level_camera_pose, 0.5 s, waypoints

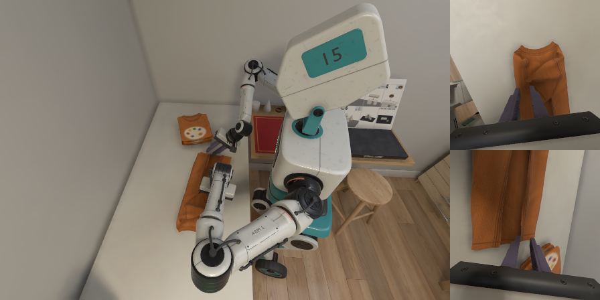R -61 845 696, -60 79 13, -77 -61 17, 26. L -37 831 394, -14 99 3, -97 -14 21, 26. Base. Camera 1675, 1 77 64, 100 -1 0
R485711424440579513423439517026 L491708348486599503403486521026 B500500500

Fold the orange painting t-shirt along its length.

R490709423442581512422441523026 L490703351487599503404487526026
